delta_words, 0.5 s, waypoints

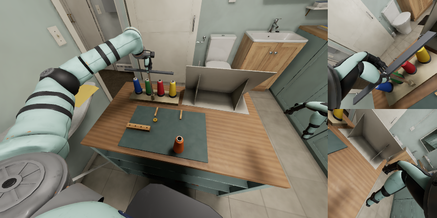R 424 324 207, 0 100 0, 21 0 98, 81, tips 13 -10 103, 18 89 104, 3 90 105. L -103 311 579, -1 100 -1, -18 -1 -98, 14, tips 13 -26 104, 21 -52 106, 6 -52 105. Base. Camera 557, -4 74 67, 100 5 0

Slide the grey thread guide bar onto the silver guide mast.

R right 0t500500500 L right 3 down 1 near 4 close 13t501489497i498506498m500504499 B500500500
